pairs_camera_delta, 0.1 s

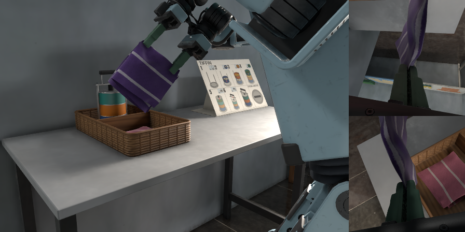R -4 -141 841, -65 76 -8, -36 -22 91, 3. L -76 -209 794, -66 75 -9, 37 21 -90, 3. Base. Camera 304, 0 -98 -22

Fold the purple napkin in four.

R: position x=-2 y=+0 z=+1 rotation rx=-0.2 ry=+0.2 rz=+0.4 grip=+2 | L: position x=+0 y=-1 z=+0 rotation rx=+0.1 ry=+0.1 rz=+0.4 grip=-3 | base forward=+0 left=+0 turn_left=+0.0
